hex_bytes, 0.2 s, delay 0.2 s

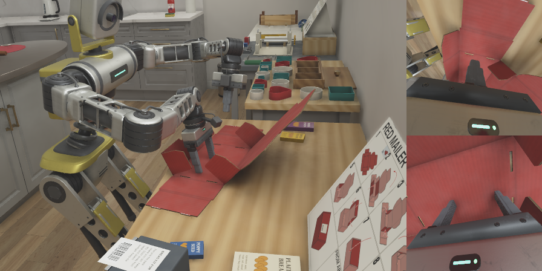R -23 554 1066, 19 98 -9, -42 0 -91, 89. L 57 455 1267, -15 95 -26, 90 2 -43, 0. Base. Camera 570, -2 40 92, 100 5 0

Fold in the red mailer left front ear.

8008008008008008002FB7F55F994A81B8377E7FF9800800800
